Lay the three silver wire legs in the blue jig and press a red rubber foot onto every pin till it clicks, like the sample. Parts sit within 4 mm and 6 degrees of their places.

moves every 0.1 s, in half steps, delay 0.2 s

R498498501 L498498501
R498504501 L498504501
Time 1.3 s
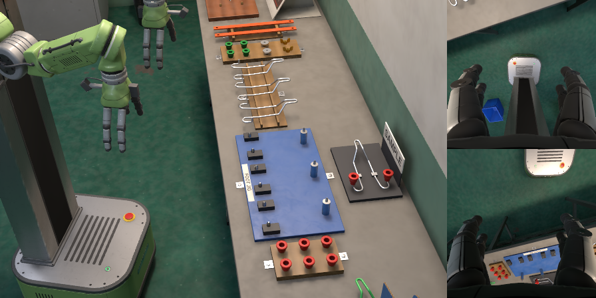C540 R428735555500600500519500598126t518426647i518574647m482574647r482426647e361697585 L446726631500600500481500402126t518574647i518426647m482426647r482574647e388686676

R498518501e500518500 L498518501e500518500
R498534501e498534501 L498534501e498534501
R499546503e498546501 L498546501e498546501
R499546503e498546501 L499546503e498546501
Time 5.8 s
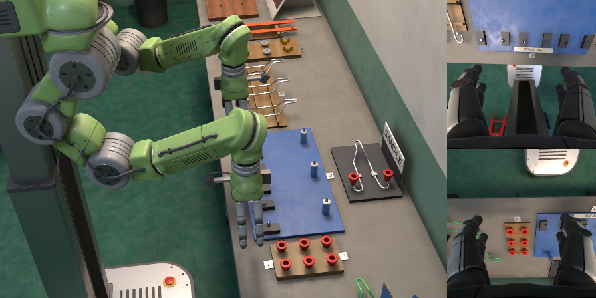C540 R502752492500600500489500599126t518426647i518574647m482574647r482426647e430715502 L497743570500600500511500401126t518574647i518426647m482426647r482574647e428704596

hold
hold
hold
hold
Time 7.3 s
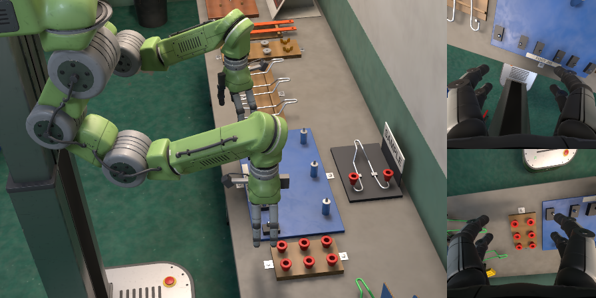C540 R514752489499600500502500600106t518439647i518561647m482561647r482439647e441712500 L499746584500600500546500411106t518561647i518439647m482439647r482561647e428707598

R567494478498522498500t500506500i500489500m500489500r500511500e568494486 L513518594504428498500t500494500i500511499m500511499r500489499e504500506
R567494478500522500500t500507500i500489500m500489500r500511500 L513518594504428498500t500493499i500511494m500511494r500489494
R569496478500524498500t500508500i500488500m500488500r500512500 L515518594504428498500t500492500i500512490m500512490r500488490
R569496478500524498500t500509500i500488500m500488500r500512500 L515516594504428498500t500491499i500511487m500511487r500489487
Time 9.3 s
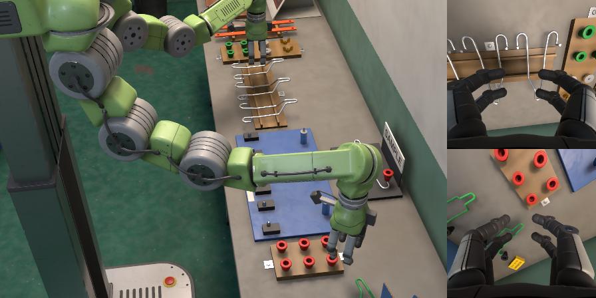C540 R556762475500600500549500587036t518474647i518526647m482526647r482474647e481708491 L516767682499600508494492599049t518533632i518468632m482468632r482532632e456714630

L500540510
L500526502
L498510498
L498502498502500500500
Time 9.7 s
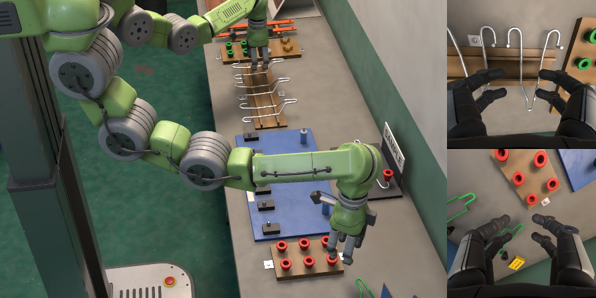C540 R556762475500600500549500587036t518474647i518526647m482526647r482474647e481708491 L517776687499600508489492599050t518533632i518468632m482468632r482532632e457714633

hold
hold
hold
hold
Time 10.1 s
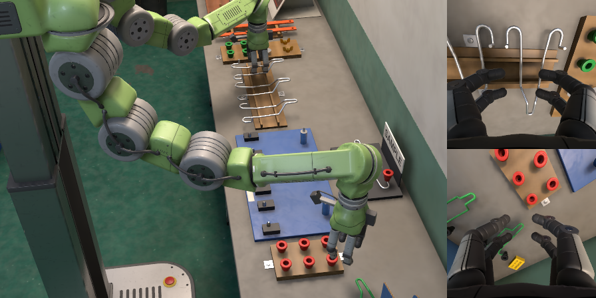C540 R556762475500600500549500587036t518474647i518526647m482526647r482474647e481708491 L517778687499600509489491599050t518533632i518468632m482468632r482532632e457715633

hold
R496498500 L496496498
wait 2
R498498498
hold
L498500500t500497499i500502499m500502499r500497499
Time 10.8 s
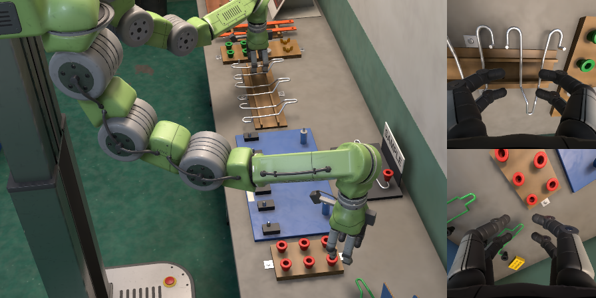C540 R556762475500600500549500587036t518474647i518526647m482526647r482474647e481708491 L516778687499600509489491599050t518533632i518468632m482468632r482532632e457715633

L498516500500502500500t500495499i500505499m500505499r500495499
L498530500
L498532500i500505500m500505500r500495500
L498528500t500495500i500505500m500505500r500495500
L496522500t500494500i500505500m500505500r500495500
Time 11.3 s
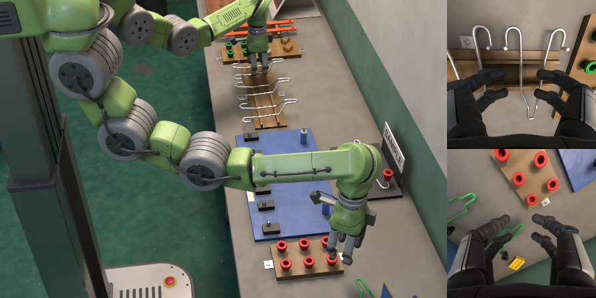C540 R556762475500600500549500587036t518474647i518526647m482526647r482474647e481708491 L516782687499600508490491599042t518529631i518471631m482471631r482529631e457715633

L498516500t500496500i500505500m500505500r500495500
L498508500t500498500i500505500m500505500r500495500
L498502500t500498500i500505500m500505500r500495500
L498500498500502500500t500497500i500505500m500505500r500495500
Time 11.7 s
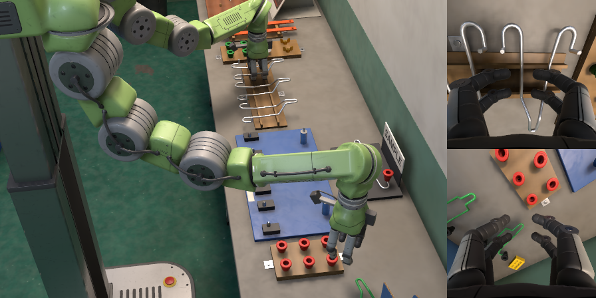C540 R556762475500600500549500587036t518474647i518526647m482526647r482474647e481708491 L516787688499600508490491599031t518523631i518476631m482477631r482523631e458716634

L498500498t500497500i500505500m500505500r500495500
Lt500496500i500505500m500505500r500495500
Lt500496500i500505500m500505500r500495500
Lt500496500i500505500m500505500r500495500
